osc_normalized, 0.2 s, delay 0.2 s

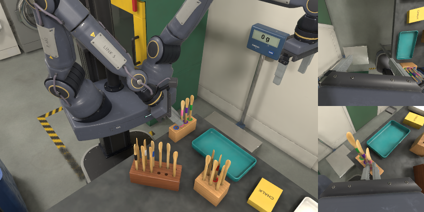R 357 81 71, 35 54 -77, 84 -54 0, 7. L 499 391 233, 0 0 -100, 0 -100 0, 110. Camera 834 -291 666, -64 39 -66, 52 85 0

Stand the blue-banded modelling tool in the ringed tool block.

[0.000, 0.000, 0.000, 0.000, 0.000, 0.000, 0.61, 0.000, 0.000, 0.000, 0.000, 0.000, 0.000, -1.00]
